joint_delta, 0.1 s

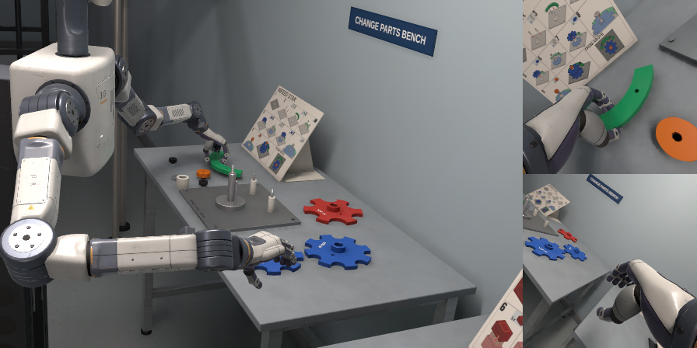R joints 16 60 -15 93 116 -50 -61, 559 -320 214, 31 40 -86, 53 68 50, 56, tips 15 11 125, 21 82 126, 4 82 125, -12 83 122, -27 85 109. L joints 4 52 46 38 57 -57 -49, 327 819 29, 0 0 -100, -91 -41 0, 35, tips 15 -23 124, 23 -72 125, 7 -73 125, -10 -41 57, -21 -40 52. Torso joints 832. Base. Camera 548 -1542 887, -2 94 -35, 100 5 8

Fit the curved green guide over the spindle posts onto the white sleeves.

Rt500500500i500500500r500500500l500500499 L481505508538531441451485t502474493i499515497m499514495r499499499l500500500
